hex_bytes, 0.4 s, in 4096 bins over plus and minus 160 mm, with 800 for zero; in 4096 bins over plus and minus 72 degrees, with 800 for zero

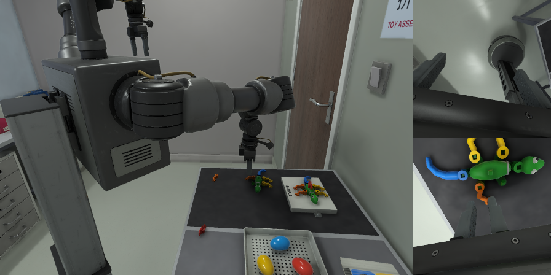R 164 545 896, 0 100 0, -16 0 -99, 20. L -324 59 1213, 0 100 0, 66 0 -75, 110. Base. Camera 590, -2 39 92, 100 4 0

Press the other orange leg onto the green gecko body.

3707E67DB8067FF426C6D800800800800800800000800800800
